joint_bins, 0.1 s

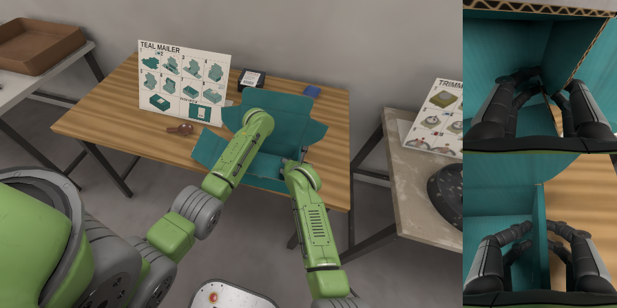R joints -20 -26 71 50 -1 -62 130, 609 -63 813, 70 1 -71, 3 -100 2, 15, tips 18 -19 143, 18 13 145, -18 12 145, -18 -20 144. L joints -13 8 49 43 27 -123 -35, 575 157 798, 7 26 -96, -5 97 25, 0, tips 18 8 147, 18 -5 145, -18 -4 144, -18 9 147. Torso joints 662. Base. Camera 99 25 1500, 57 19 -80, 31 -95 0

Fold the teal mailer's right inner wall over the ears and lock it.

128 128 128 128 128 129 128 1 128 128 128 128 128 129 128 129 128 128 128 128 128 128 128 128 128 128 128 0 128 128 128 128 128 128 128 128 128 128 128 128 128 128 128 128
